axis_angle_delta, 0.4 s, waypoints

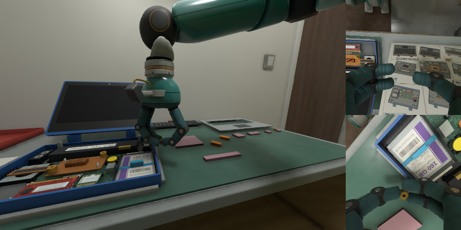R 434 -60 48, 0 0 -100, 64 77 0, 4, tips 0 -12 129, 12 6 129, -12 12 131. L 371 342 248, 0 1 -100, 1 100 1, 24, tips 0 22 129, 12 -20 131, -12 -20 130. Base. Camera 188 -24 163, 95 -25 -18, -25 -97 0

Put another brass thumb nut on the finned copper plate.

right position: -0.6 9.6 0.0; rotation: 0.94 -0.34 0.07 0.3; gripper: 0.0; thumb: 0.0 0.2 -0.1; index: 0.0 0.0 0.0; middle: 0.0 -0.4 -0.2
left position: 0.0 0.0 0.0; rotation: -0.87 -0.49 0.04 0.1; gripper: 2.4; thumb: 0.0 0.1 0.0; index: 0.0 0.0 0.0; middle: 0.0 0.0 0.0
base: 0.0 0.0 0.0
